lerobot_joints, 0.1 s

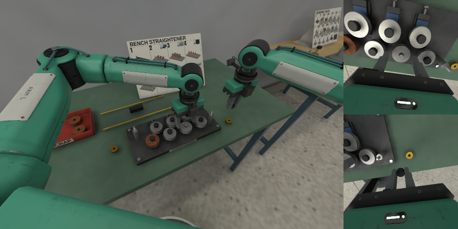R joints 93 35 -86 98 93 -95 27, 598 -147 135, 0 1 -100, 59 -81 0, 20. L joints 95 24 -96 106 93 -85 119, 517 30 83, 0 1 -100, 60 -80 0, 62. Torso joints 581. Camera 135 14 523, 68 13 -72, 19 -98 0
{"right_j1.pos": 92.8, "right_j2.pos": 35.4, "right_j3.pos": -85.6, "right_j4.pos": 98.3, "right_j5.pos": 92.8, "right_j6.pos": -95.1, "right_j7.pos": 26.7, "right_grip.pos": 18, "left_j1.pos": 95.1, "left_j2.pos": 23.7, "left_j3.pos": -95.7, "left_j4.pos": 106.4, "left_j5.pos": 93.2, "left_j6.pos": -85.5, "left_j7.pos": 119.1, "left_grip.pos": 56, "t1.pos": 581.3}

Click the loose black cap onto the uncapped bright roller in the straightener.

{"right_j1.pos": 93.0, "right_j2.pos": 32.0, "right_j3.pos": -85.0, "right_j4.pos": 99.6, "right_j5.pos": 93.3, "right_j6.pos": -95.7, "right_j7.pos": 31.6, "right_grip.pos": 7, "left_j1.pos": 96.7, "left_j2.pos": 27.6, "left_j3.pos": -94.2, "left_j4.pos": 108.3, "left_j5.pos": 95.0, "left_j6.pos": -87.4, "left_j7.pos": 117.1, "left_grip.pos": 56, "t1.pos": 581.3}
